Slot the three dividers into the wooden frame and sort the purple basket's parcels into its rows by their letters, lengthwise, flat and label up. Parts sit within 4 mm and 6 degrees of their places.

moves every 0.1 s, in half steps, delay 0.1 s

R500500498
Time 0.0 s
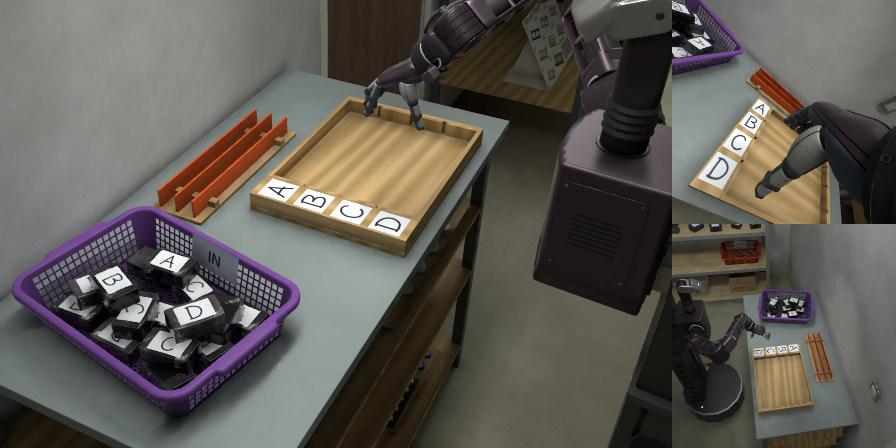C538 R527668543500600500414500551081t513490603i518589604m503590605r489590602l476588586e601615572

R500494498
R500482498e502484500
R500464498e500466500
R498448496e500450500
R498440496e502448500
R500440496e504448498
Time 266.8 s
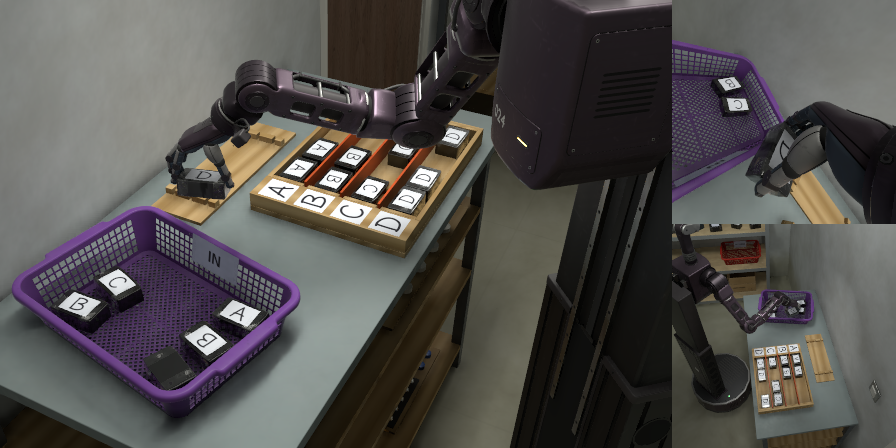C538 R448684518497600501402497519080t513491604i517583606m503582605r490581602l477580590e537657524

R622528585494560501500
R622528585494558501500
R622528585494558503500
R622528583493558505500t499513503i501495501m501493500r500497500
R622530583493560505500
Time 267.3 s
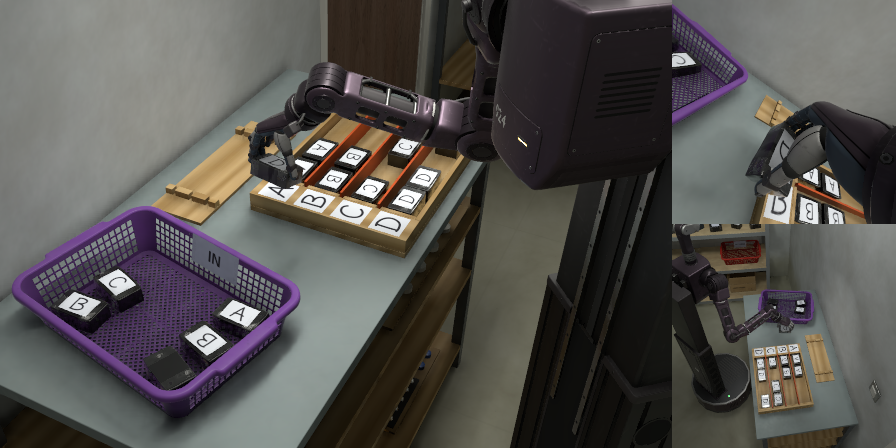C538 R476690538494600496421498562080t513491604i517583606m503582605r490581602l477580590e564661520

R622530583495560506500e588484483
R622530583495560506500e590466507
R622528583497558506500e590452525
R620526583497558508500e580450522
R620526583497558508500e570450521
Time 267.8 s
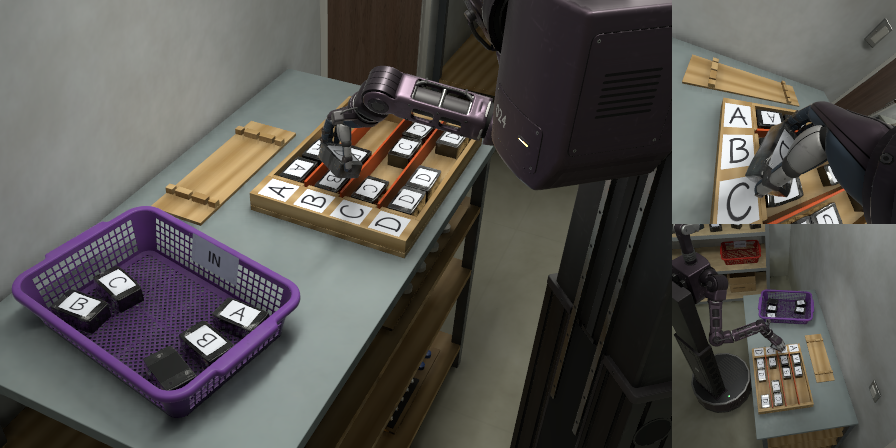C538 R505696558486599496459498591080t513490604i518583606m504582605r490581602l477580590e585656517

R618526581497560508500e554466502
R616524581499558508500e536484484
R618526581501560508500e523498472
R616526579503558508500e512504477
R615524576503558508500
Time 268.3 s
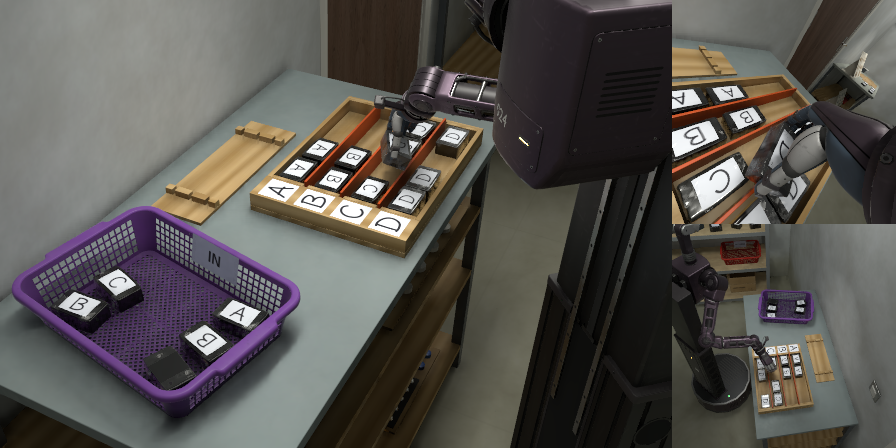C538 R532702578479598502505499600080t513490604i518583606m504582605r490581602l477580590e597649517

R607522574503554506500
R585518557502542504500
R560514540502530504500
R530506519502516502500
R512502505502508500500r500496501
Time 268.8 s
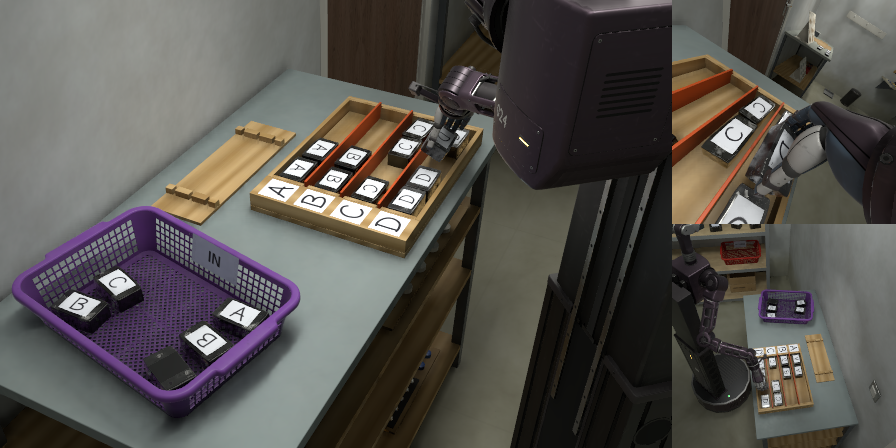C538 R555707594476596512542499591080t513490604i518583606m504582605r490581602l477580590e597650515

hold
hold
hold
hold
Rr500498500
R494498497
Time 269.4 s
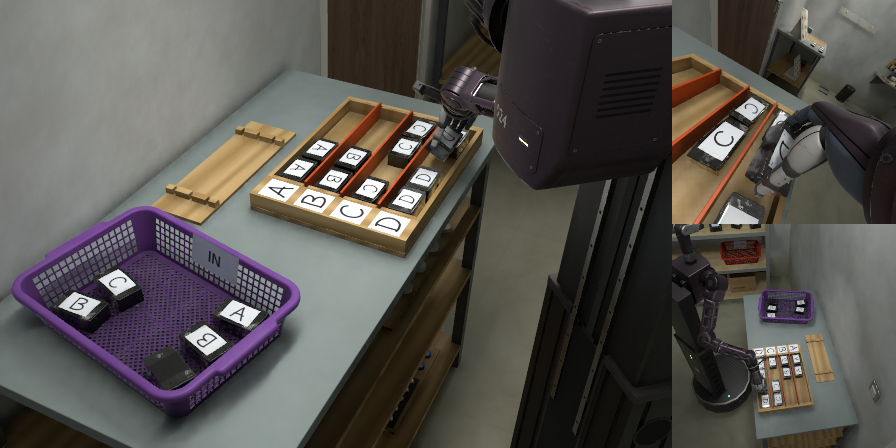C538 R557708595477596514546498589080t513490603i518583606m504582605r489580603l477580590e597651515

hold
R494498497
hold
hold
R500510496500498500500
R502524496
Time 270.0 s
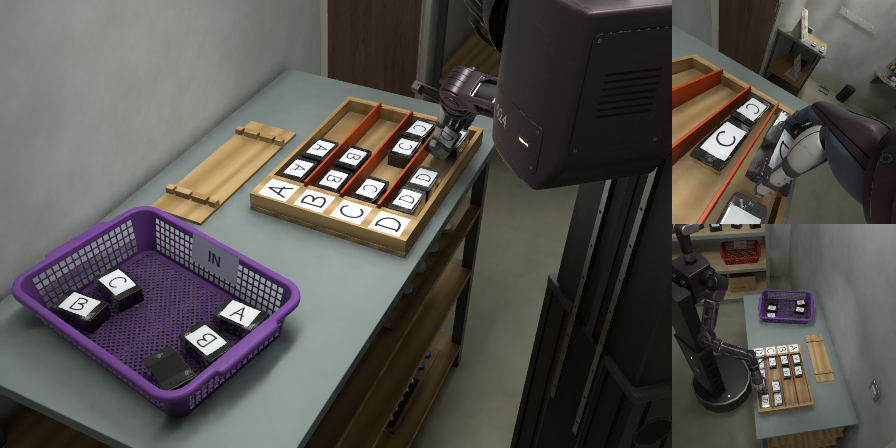C538 R556708595477596514546498589080t513490603i518583606m504582605r489581602l477580590e596651515

R502532496
R500532498
R498530498
R498526498
R498516498
